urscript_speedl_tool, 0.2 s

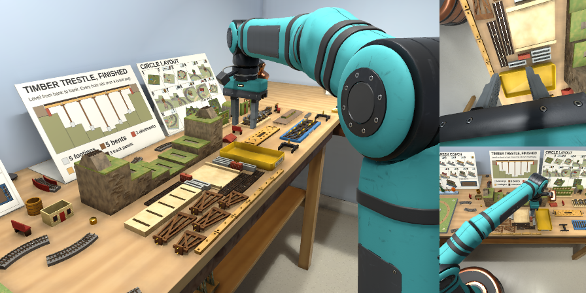R 66 283 864, 0 100 0, -84 0 54, 45. Base. Camera 445, 0 38 92, 100 1 0

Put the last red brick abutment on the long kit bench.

speedl(in_tool([0.005, -0.018, -0.044, -0.02, -0.01, 0.00]), a=5)
rq_move(150)
set_base([0.000, 0.000, 0.00])
